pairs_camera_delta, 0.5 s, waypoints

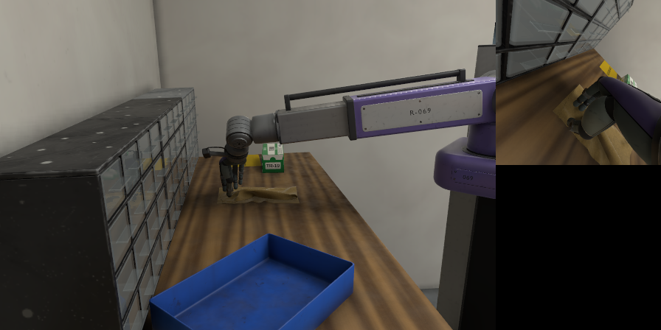R -59 73 1140, 2 95 32, -24 -31 92, 24, tips 16 28 122, 21 67 123, 4 67 123, -12 67 119, -28 69 108. Camera 423, -3 -96 -28

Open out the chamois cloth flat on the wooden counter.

position x=-1 y=+4 z=+0 rotation rx=+0.6 ry=+1.6 rz=+0.3 grip=+1 thumb thumb_x=+0 thumb_y=-1 thumb_z=+0 index index_x=+0 index_y=+0 index_z=+0 middle middle_x=+0 middle_y=+0 middle_z=+0 ring ring_x=+0 ring_y=+0 ring_z=+0 little little_x=+0 little_y=+1 little_z=+0
